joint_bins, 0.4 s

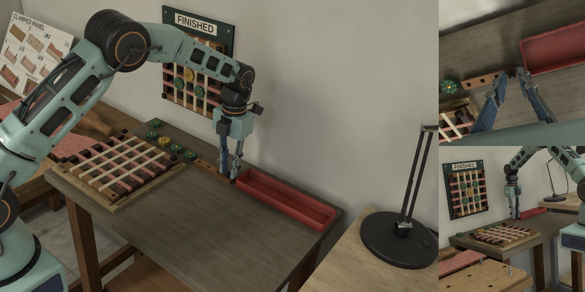R joints 13 46 5 75 -4 60 -6, 619 -105 44, -1 0 -100, -2 -100 0, 26. Torso joints 320. Base. Camera -151 -636 725, 67 50 -55, 62 -78 5

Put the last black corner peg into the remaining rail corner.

128 129 128 128 128 127 128 48 128 128 128 128
